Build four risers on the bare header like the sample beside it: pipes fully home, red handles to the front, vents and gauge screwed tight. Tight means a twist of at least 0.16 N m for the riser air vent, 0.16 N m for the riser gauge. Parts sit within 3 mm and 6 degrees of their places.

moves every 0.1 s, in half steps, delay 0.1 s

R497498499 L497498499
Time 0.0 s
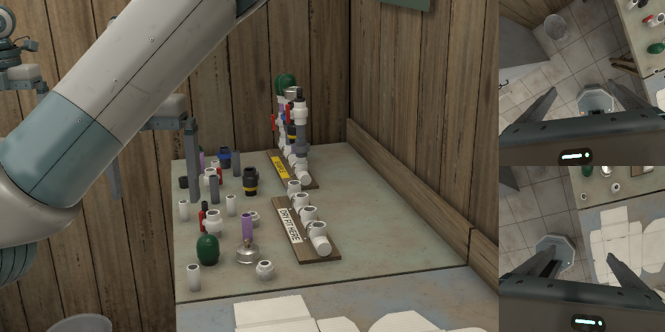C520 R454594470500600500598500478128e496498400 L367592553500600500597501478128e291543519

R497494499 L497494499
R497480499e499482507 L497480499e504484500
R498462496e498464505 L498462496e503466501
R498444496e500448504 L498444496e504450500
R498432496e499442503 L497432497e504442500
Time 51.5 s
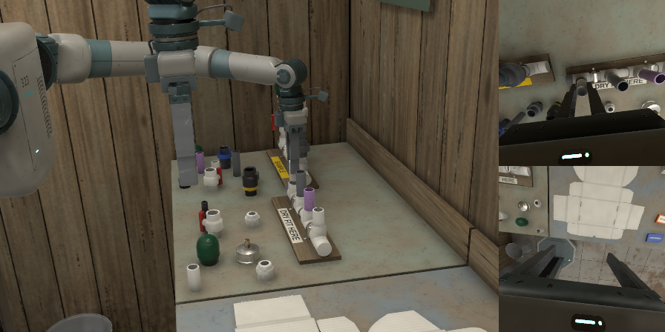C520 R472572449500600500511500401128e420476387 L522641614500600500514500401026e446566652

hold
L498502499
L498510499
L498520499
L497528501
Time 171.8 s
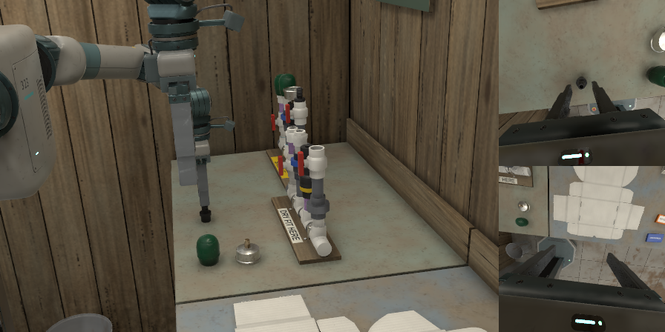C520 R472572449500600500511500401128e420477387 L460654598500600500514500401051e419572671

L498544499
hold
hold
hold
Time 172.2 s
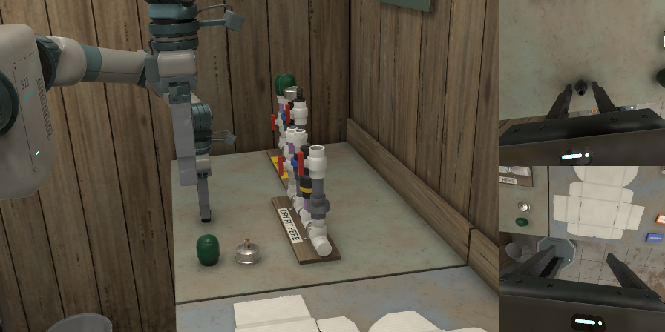C520 R472572449500600500511500401128e420477387 L460663598500600500514500401051e419576670

hold
L498500499500500500460
L498500499500500500460
L498500499500500500460
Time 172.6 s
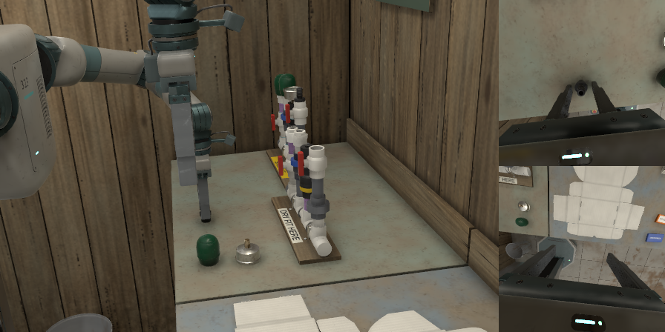C520 R472572449500600500511500401128e420477387 L460663598500600500514500401034e419576670

L497498501500500500490
L502480497500500500490
L506448490500500500490
L523416472
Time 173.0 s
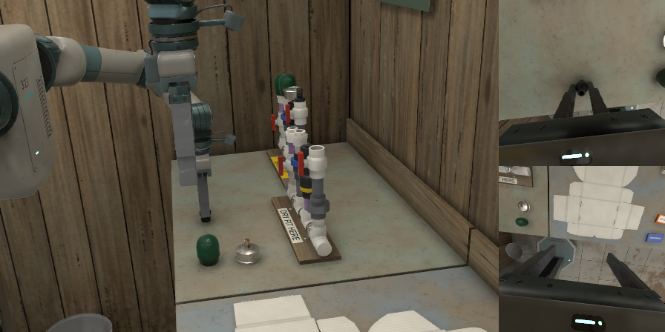C520 R472572449500600500511500401128e420477387 L460662598500600500514500401031e419576670

L541394450
L558386427e593462452
L568382414e608456437
L574384409e611452428
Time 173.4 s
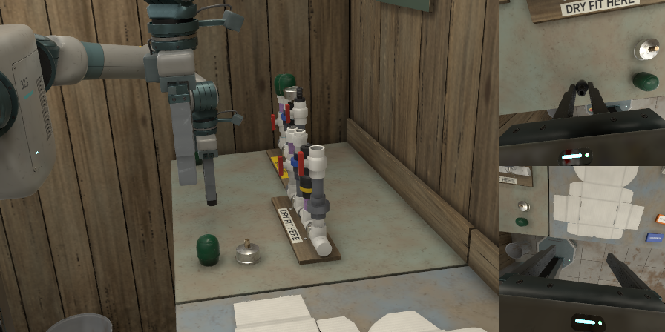C520 R472572449500600500511500401128e420477387 L468645589500600500514500401031e427571666

L574384409e607448423
L575384407
L575384410
L582386411
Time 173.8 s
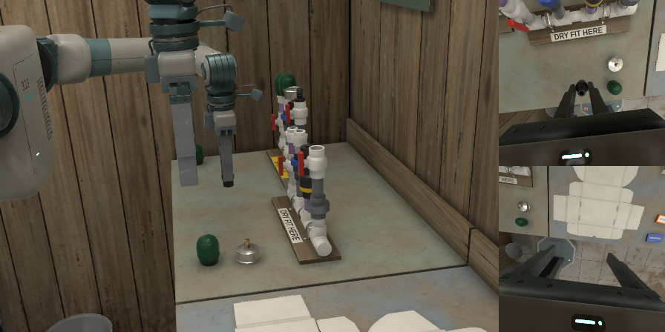C520 R472572449500600500511500401128e419477387 L480626574500600500515500401031e445562654

L587392417
L601398422
L612406431
L623412439
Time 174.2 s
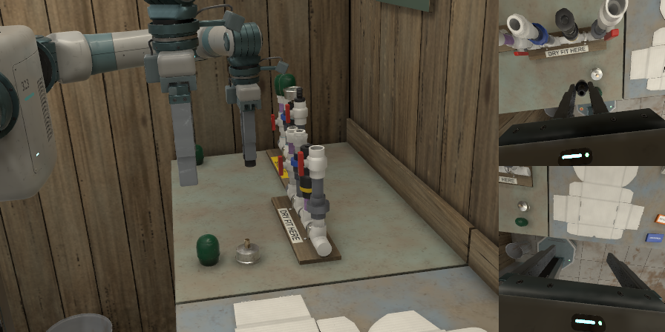C520 R472572449500600500511500401128e419477387 L496609561499600500514501401031e459553639

L630422451
L636430456e547450398
L639440463
L618460471
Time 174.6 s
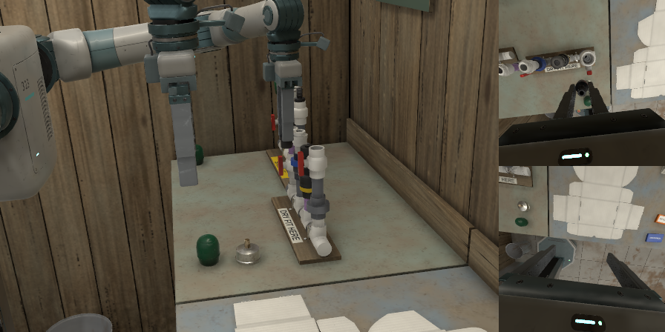C520 R472572448500600500511500401128e419477387 L518596552498600500514500401031e469545622

L580488482
L541510493
L515516502
L504512505
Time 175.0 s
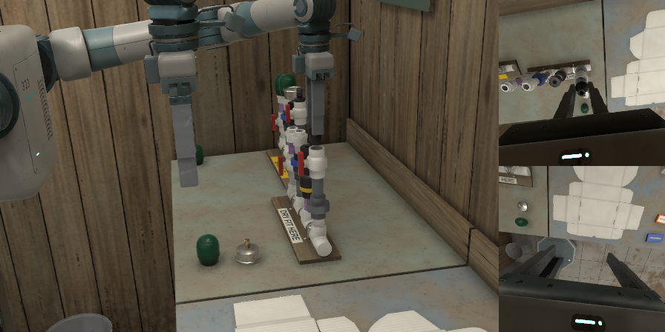C520 R472572448500600500511500401128e419477387 L531593548499600500515501401031e473541610

L500506504
hold
hold
hold
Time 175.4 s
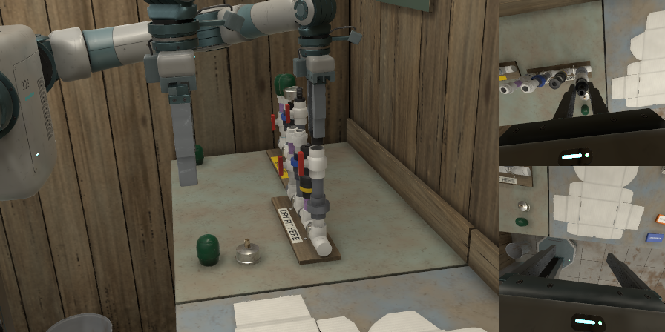C520 R472572448500600500511500401128e419477387 L531595548500600500514500401031e473542610

hold
L496498502
hold
L495498504
hold
L495498504
hold
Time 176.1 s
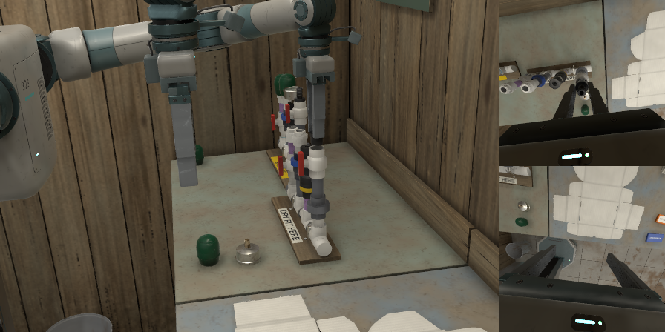C520 R472572448500600500511500401128e419477387 L531595549500600500514500401031e473542610

hold
L496504502
L496510502
L496520502
L498526503
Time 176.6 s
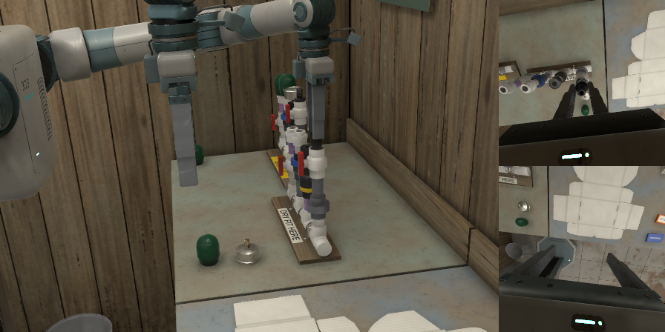C520 R472572448500600500511500401128e419477387 L531596549500600500514500401031e473542610

L498532503
L497532501
L497524501
hold
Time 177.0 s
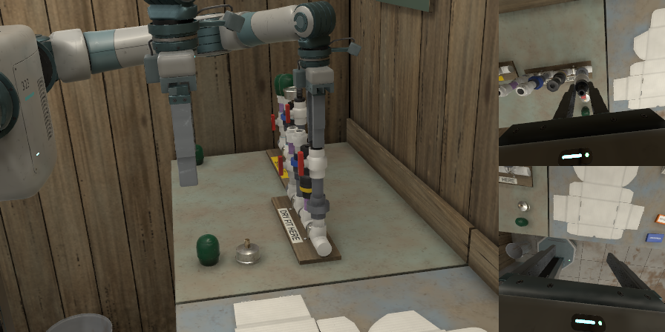C520 R472572448500600500511500401128e419477387 L531601549500600500514500401031e473545611

hold
hold
hold
L498502503499500502538
L496498502
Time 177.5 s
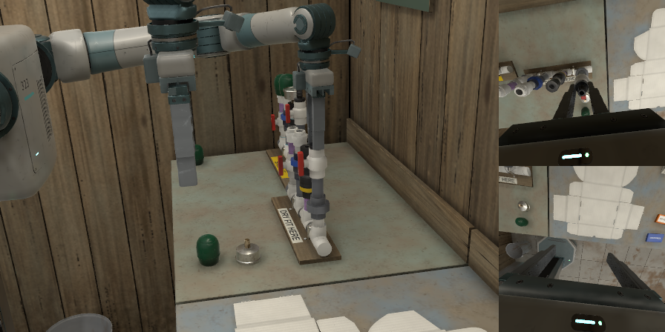C520 R472572448500600500511500401128e419477387 L531602549500600500514500401031e473546611

hold
L497496501
L496492502
L493488500
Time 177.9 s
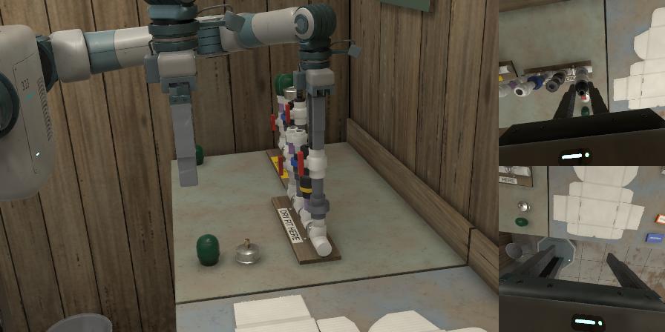C520 R472572448500600500511500401128e419477387 L531602549499600500514500401031e473546611

L470488499
L442498497e490500529
L405530496e483520550
L378564494e476540562
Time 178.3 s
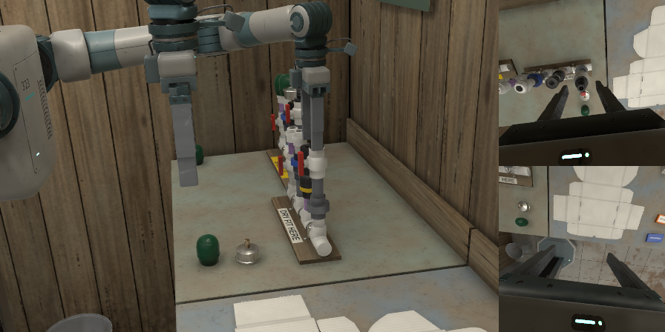C520 R472572448500600500511500401128e419477387 L527601548500600500515500401069e473546613

L362590492
L354602489
L351604490
L351604490
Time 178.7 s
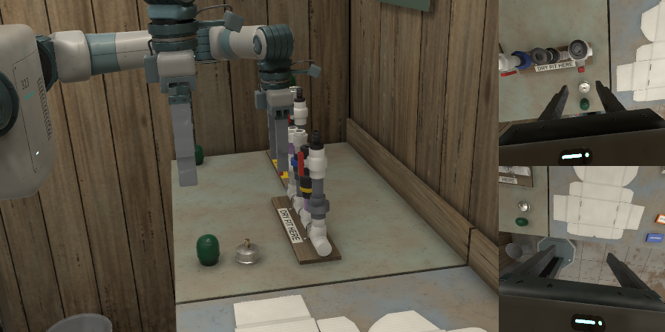C520 R472572449500600500511500401128e419477387 L507613547500600500514500401069e469553623

L351604490
L352606488
L358606490e480576511
L372604490
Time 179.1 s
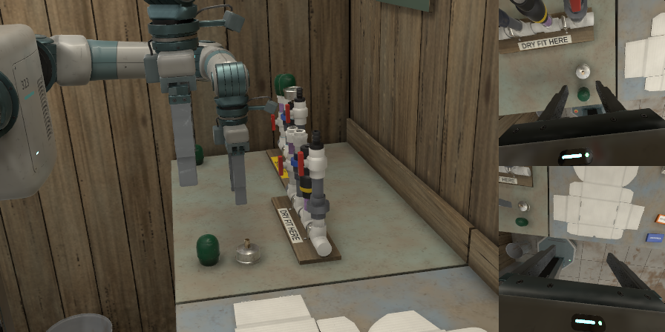C520 R472572448500600500511500401128e419477387 L483630545500600500514500401069e465566628

L406584494
L445560496
L475536499
L490520501500500500500
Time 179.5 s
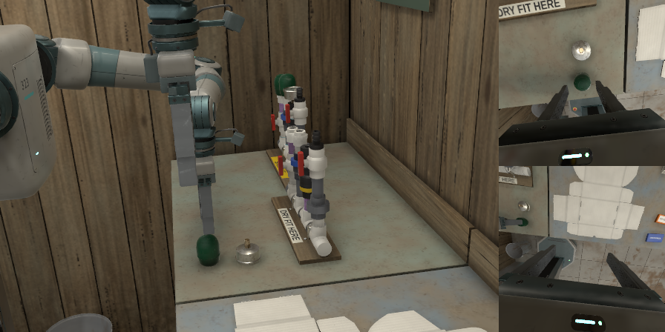C520 R472572448500600500511500401128e419477387 L466645544500600500514500401069e462576628

hold
hold
hold
hold
hold
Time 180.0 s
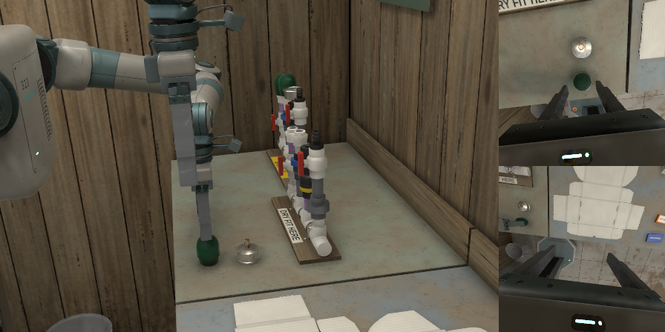C520 R472572448500600500511500401128e420477387 L465648544500600500514500401069e461578628

L500498500
L501498498
hold
hold
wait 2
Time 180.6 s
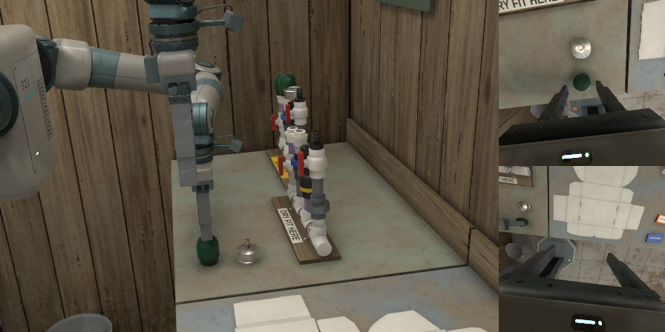C520 R472572448500600500511500401128e419477387 L466648543500600500514500401069e461578628

L497524501
L497550501
L497568501
L497568501
L499548502
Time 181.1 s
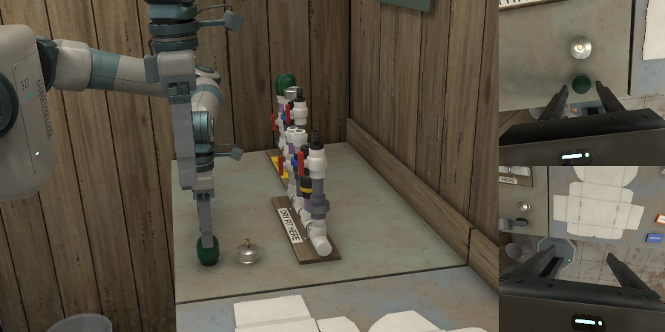C520 R472572448500600500511500401128e419477387 L466654543500600500514500401069e460582628

L497526501
hold
hold
hold
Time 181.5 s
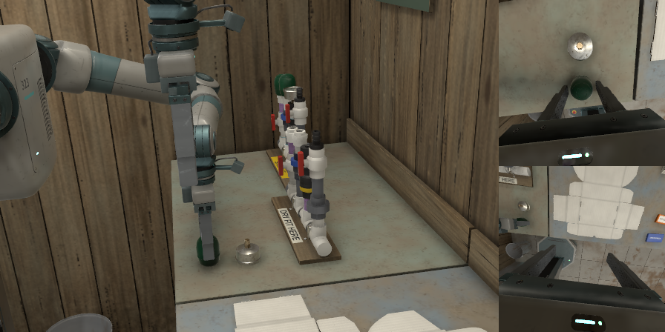C520 R472572448500600500511500401128e419477387 L466661543500600500514500401069e459586627

hold
L499498502500500500460
L499498502500500500460
L497498501500500500460
L497498501500500500490
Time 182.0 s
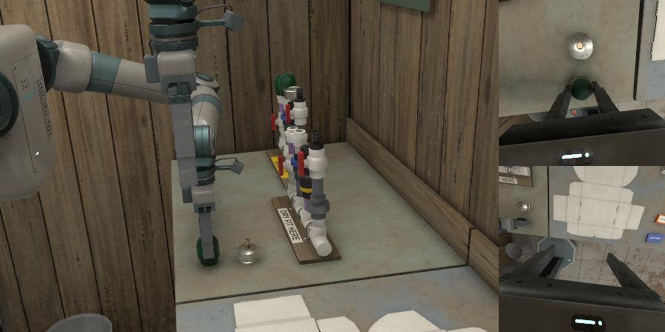C520 R472572448500600500511500401128e419477387 L466661543500600500514500401053e459586627

L500480504500500500490
L506446510500500500490
L520410530e506434529
L536384553e499412550
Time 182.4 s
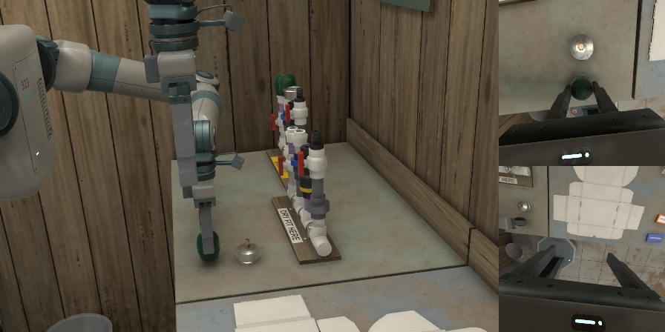C520 R472572448500600500511500401128e419477387 L466656544500600500514500401053e459585628

L551374576e487402566
L560370588e477404572
L564372593e470406573
L566372594
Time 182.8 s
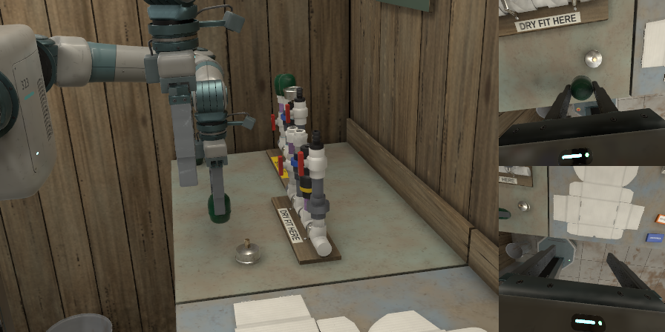C520 R472572448500600500511500401128e420477387 L475636556500600500514500401053e458570637

L569374593
L575376590
L586384587
L599392585
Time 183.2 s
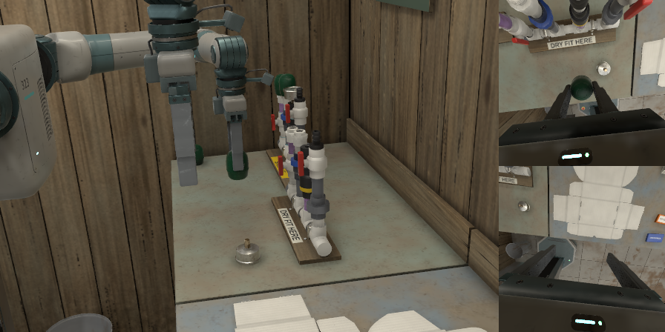C520 R472572449500600500511500401128e419477387 L487616571499600500514500401053e452556647

L614404579
L625414575
L634426568e525458468
L637438563e536462454
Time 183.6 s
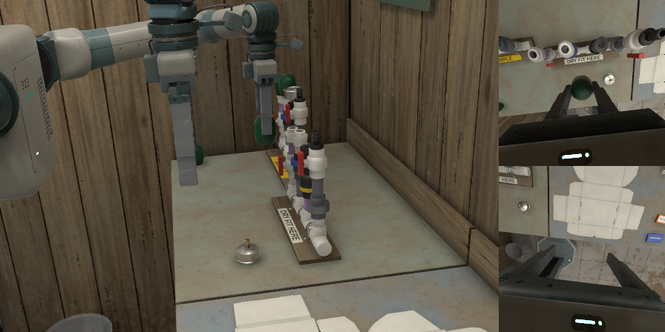C520 R472572449500600500511500401128e419477387 L506600584498600500515500401053e451547648

L615458553e532472456
L577488535
L540510519
L515516506
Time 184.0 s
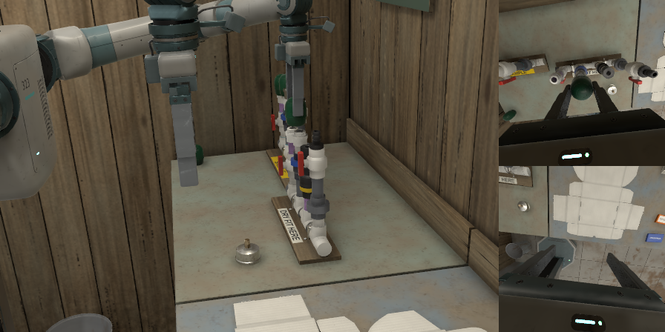C520 R472572449500600500511500401128e419477387 L524594592498600500515500401053e456542642

L503512502
hold
hold
hold
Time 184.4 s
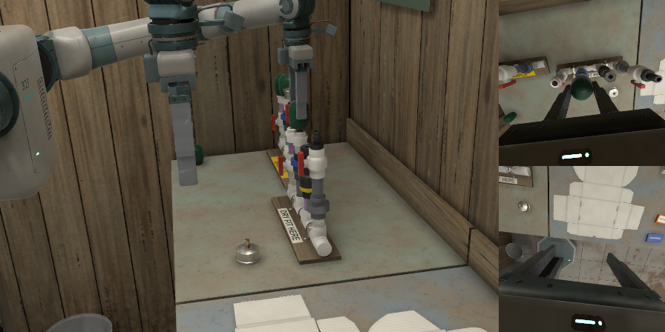C520 R472572449500600500511500401128e419477387 L525596592499600500515500401053e457543641

hold
L497504501
L496510500
L496518500
L497522501
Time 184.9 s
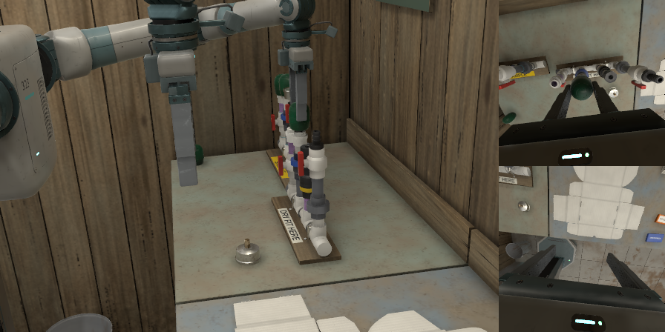C520 R472572449500600500511500401128e419477387 L525597592499600500515500401053e457543642

L497516501
hold
hold
L497502501498500499517
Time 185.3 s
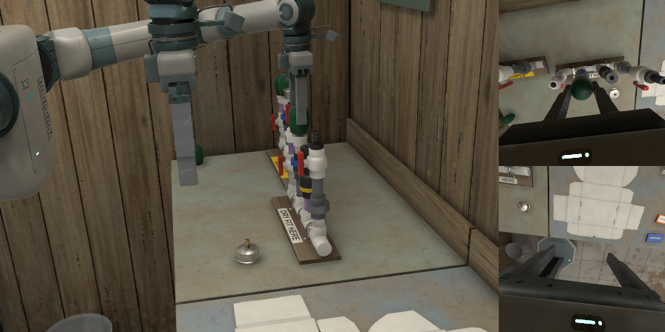C520 R472572449500600500511500401128e419477387 L525599592500600500515501401053e457545642

L497500501
L497498501
hold
L497492501
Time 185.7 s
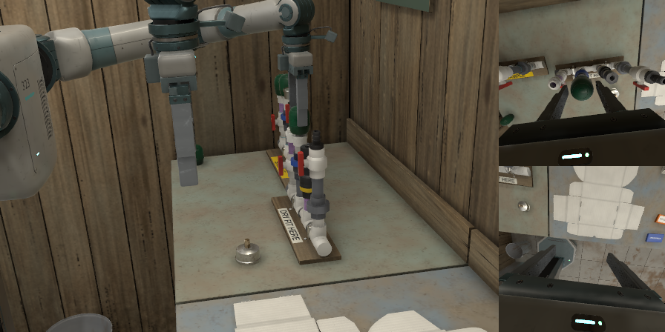C520 R472572449500600500511500401128e419477387 L525600592500600500515500401070e457545642

L498486499
L498456499
L497420501
L491380511e498426492
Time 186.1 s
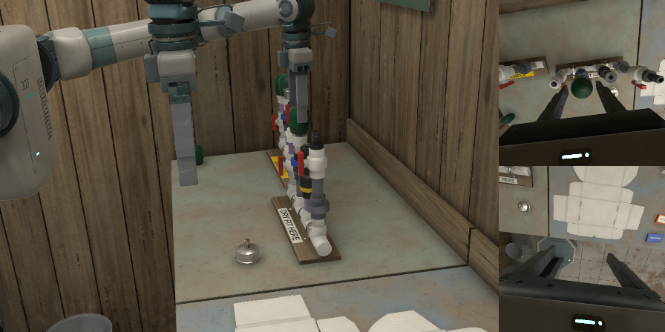C520 R472572449500600500511500401128e419477387 L525596592500600500515500401070e457544642

L480364527502502501500e482406503
L454398564502508504500e455410534
L430456598501514505500e431448567
L416516622501516505500e416494590
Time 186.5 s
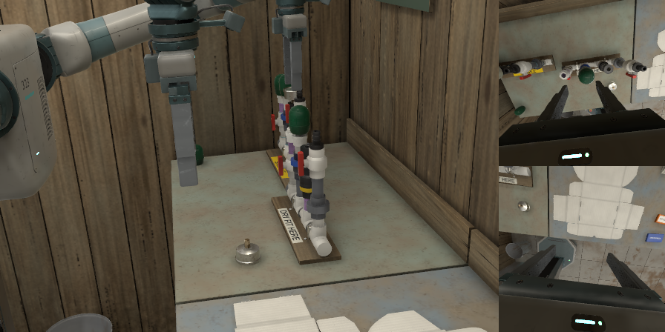C520 R472572448500600500511500401128e419477387 L521577598499600501512501401070e454531643

L411554631500516507500
L411572631500516507500
L412578629502516508500
L411578626503516506500
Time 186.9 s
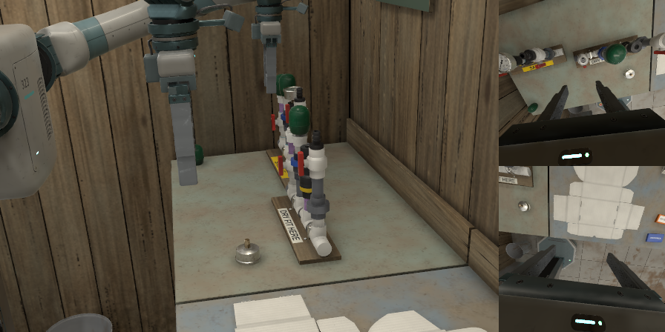C520 R472572449500600500511500401128e419477387 L507586619496600501503501400070e439532659

L411576626503516506500
L410578628503516506500e399538562
L410578628500516507500e402534554
L410578628500516507500e398532549
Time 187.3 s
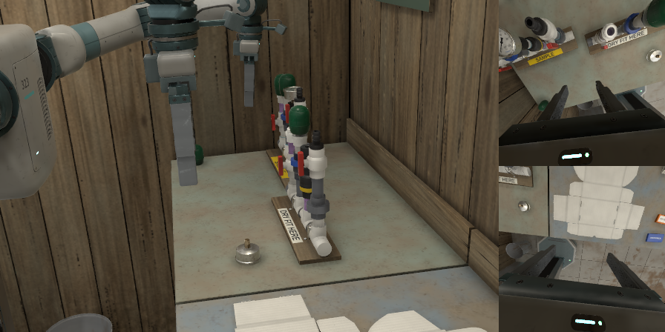C520 R472572449500600500511500401128e420477387 L493599641492600503493503400070e422540671

L411578626500516507500
L411578626503516506500
L411578626503516506500
L411576626501516505500
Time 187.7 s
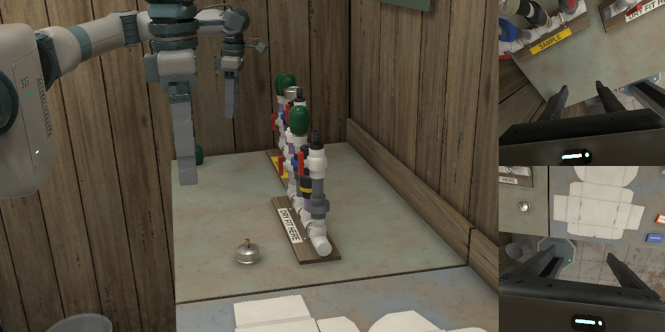C520 R472572449500600500511500401128e420477387 L478612662489599504484502401070e405546679

L413576627500516507500
L411576626500516507500
L413576627501516505500
L411576626501516505500
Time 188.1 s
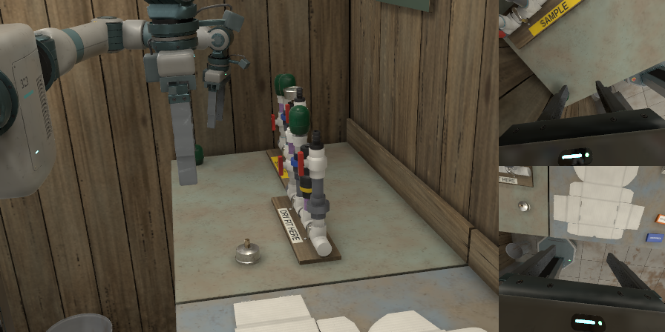C520 R472572449500600500511500401128e420477387 L464626683485599505475501403070e391550683

L411576626501516505500
L414580621502516508500
L422580612501514505500
L445568579502510504500
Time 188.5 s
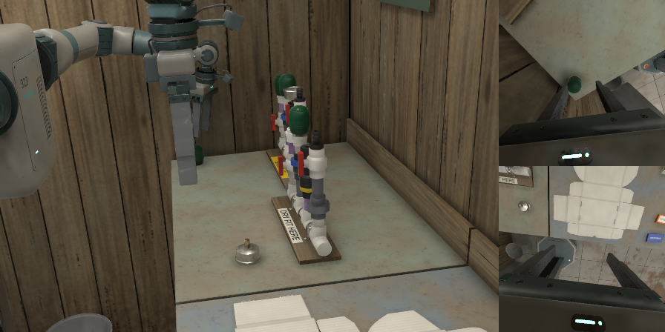C520 R472572449500600500511500401128e420477387 L450639704482598506466500406070e381552684

L467550545
L486530517
L495516504
hold
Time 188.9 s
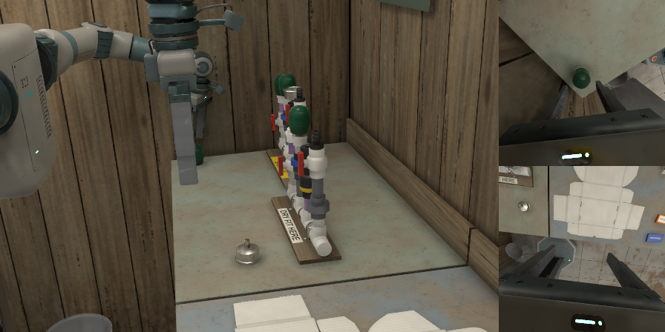C520 R472572449500600500511500401128e420477387 L444648712481598507463500407070e380554684

hold
L499498497500500500500
hold
hold
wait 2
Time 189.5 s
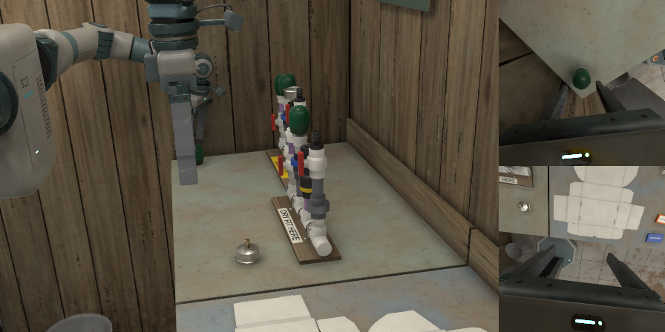C520 R472572449500600500511500401128e420477387 L444649712481598507463500407070e380554684

L498496496
L499496495
hold
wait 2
L499522497
